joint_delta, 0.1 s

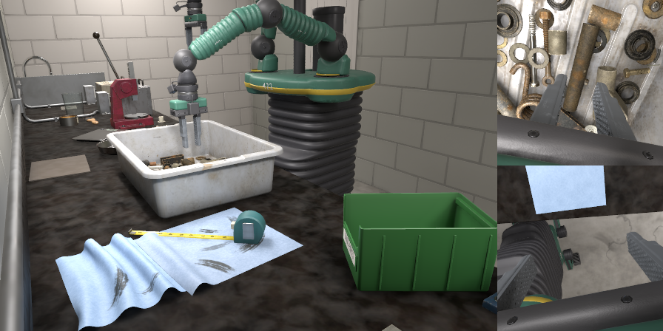R joints 30 -10 -5 115 -1 74 -34, 301 -365 391, 0 0 -100, 0 -100 0, 110. L joints -3 63 18 62 -18 58 -74, 619 82 106, 0 0 -100, -100 9 0, 34. Torso joints 752. Base. Camera 1229 1169 420, -58 -75 -31, -78 62 -3

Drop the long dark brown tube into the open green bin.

R500500500501499500500500 L503504501503499490494500
